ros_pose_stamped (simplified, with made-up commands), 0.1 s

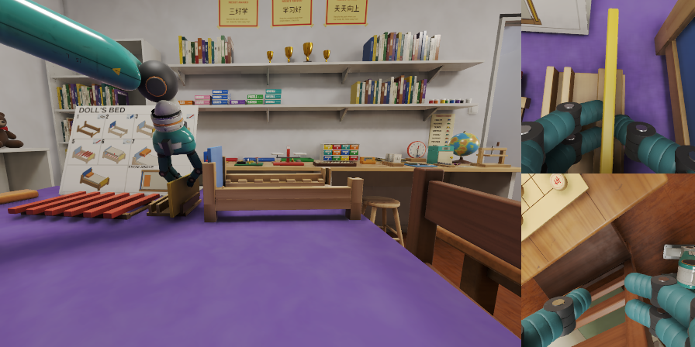R 375 -293 970, 9 0 -100, -100 0 -9, 25, tips 0 -22 145, 12 21 146, -12 21 147. L 501 504 849, 39 25 -88, 53 -85 0, 2, tips 0 10 145, 12 -9 146, -12 -9 146. Base. Head 34 9. Camera 170 52 949, 82 56 -15, 56 -83 0
right_pose: {position: {x: 0.3753, y: -0.2926, z: 0.9704}, orientation: {x: -0.707, y: 0.706, z: -0.032, w: 0.029}}
right_gripper: {position: 0.0251}
right_thumb: {thumb_x: 0.0000, thumb_y: -0.0216, thumb_z: 0.1450}
right_index: {index_x: 0.0115, index_y: 0.0205, index_z: 0.1462}
right_middle: {middle_x: -0.0115, middle_y: 0.0206, middle_z: 0.1470}
left_pose: {position: {x: 0.5010, y: 0.5036, z: 0.8491}, orientation: {x: -0.933, y: -0.268, z: -0.231, w: 0.067}}
left_gripper: {position: 0.0017}
left_thumb: {thumb_x: 0.0000, thumb_y: 0.0099, thumb_z: 0.1447}
left_index: {index_x: 0.0115, index_y: -0.0092, index_z: 0.1461}
left_middle: {middle_x: -0.0115, middle_y: -0.0088, middle_z: 0.1464}
base: {forward: 0.0000, left: 0.0000, turn_left: 0.000}
head: {pan: 0.598, tilt: 0.149}

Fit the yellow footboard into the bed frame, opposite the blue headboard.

right_gripper: {position: 0.0250}
right_thumb: {thumb_x: 0.0000, thumb_y: -0.0216, thumb_z: 0.1451}
right_index: {index_x: 0.0115, index_y: 0.0203, index_z: 0.1462}
right_middle: {middle_x: -0.0115, middle_y: 0.0210, middle_z: 0.1468}
left_pose: {position: {x: 0.5010, y: 0.5036, z: 0.8526}, orientation: {x: -0.933, y: -0.268, z: -0.231, w: 0.067}}
left_gripper: {position: 0.0000}
left_thumb: {thumb_x: 0.0000, thumb_y: -0.0154, thumb_z: 0.1293}
left_index: {index_x: 0.0115, index_y: 0.0109, index_z: 0.1363}
left_middle: {middle_x: -0.0115, middle_y: 0.0120, middle_z: 0.1357}
base: {forward: -0.0001, left: 0.0000, turn_left: 0.000}
